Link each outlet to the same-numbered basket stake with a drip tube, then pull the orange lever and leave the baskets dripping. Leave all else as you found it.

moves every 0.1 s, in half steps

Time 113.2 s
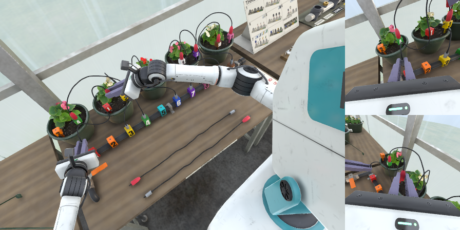C556 R413644376413547513512495599017e548624364 L385672335459546579591510541013e426630208

R419536492495512526500 L507554505529482495500
R450540494496510521500 L506538503521486497500e527588496
R478536499499506514500 L506524503515490498500e540604497
R492526502499504510500 L500518496509492499500e543592498
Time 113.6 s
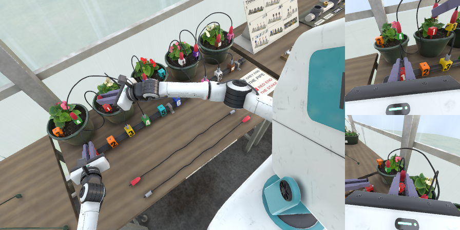C556 R404651375408535518519500598017e540632357 L387680336453535581587500550013e432649207

R496514500 L496512493e527550498
Le509514499
hold
L500500500
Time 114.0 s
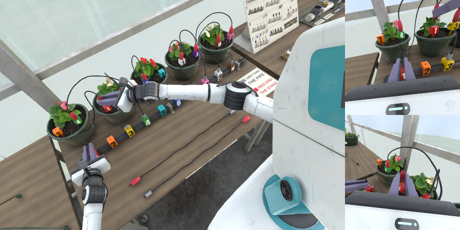C556 R403652375408534518520500598017e540634356 L386681335452535581586500551013e435655207

hold
hold
R503506505 L495504496502500499500
R507512508503500501500 L490510492e506510494
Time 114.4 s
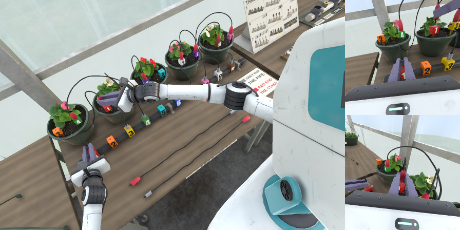C556 R404653376408534518520500598017e540634356 L386681334452534581586500551013e435656207

R506516506 L492514493e508514498
R501516502 L497514499e508516502
R498512501 L499512503e510516506
R497510499 L499512503e510516506
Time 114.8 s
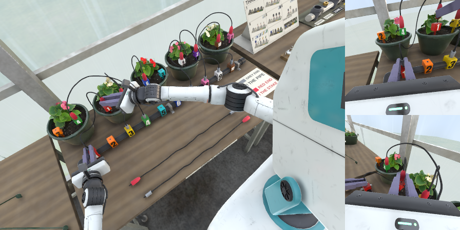C556 R404655376408533519520499598017e541636356 L385684334452534581586500551013e437659207

R500518500 L500516500e509516504
R500524500 L502522499e510516501
L500522500e508512502
R500526500497500495500
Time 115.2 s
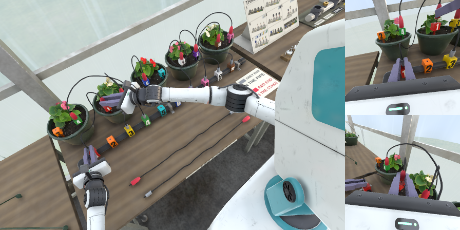C556 R404655376407531519519499598017e541637356 L385684334452532581586500551013e439662207

hold
hold
R500508500
R500494500
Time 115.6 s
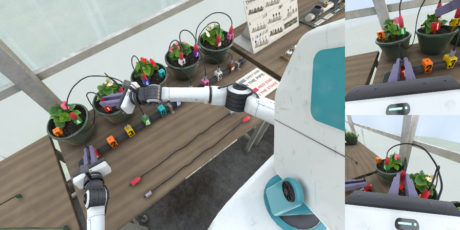C556 R404655376407533519519499598017e541637356 L385685334452532581586500551013e439662207

R497484495
R495478491
R495488491
hold
